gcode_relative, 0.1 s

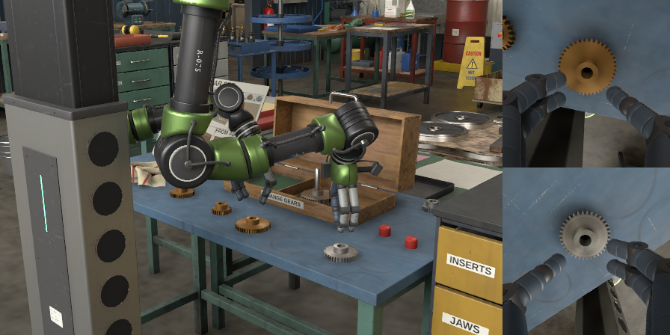R 347 -305 83, -1 -2 -100, -58 -82 2, 41, tips 0 -29 145, 12 29 146, -12 28 147. L 339 -44 83, -1 2 -100, 14 -99 -2, 41, tips 0 29 146, 12 -28 146, -12 -28 146. Base. Camera -733 -1085 600, 69 67 -29, 69 -72 -1

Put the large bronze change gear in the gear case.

T1 G91 G1 X0.0 Y0.0 Z0.0 A0.0 B0.0 C0.0 S40.7
T2 G91 G1 X0.0 Y-0.1 Z-10.0
